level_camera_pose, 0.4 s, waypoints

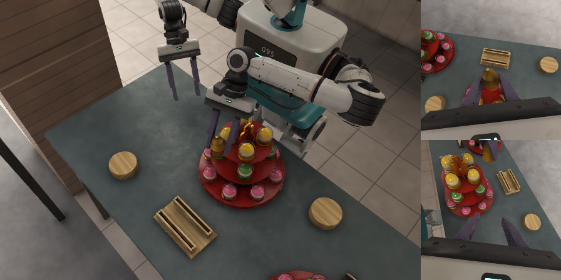R -74 803 783, 16 84 -52, -96 0 -29, 64. L 26 789 559, -22 88 -43, -89 0 45, 45. Base. Camera 1832, 0 80 60, 100 0 0
R481701446516584448404500471064 L506697390478588457411500545045 B500500500

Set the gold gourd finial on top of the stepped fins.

R461707463493586450401500514064 L524686405492577437401500513034
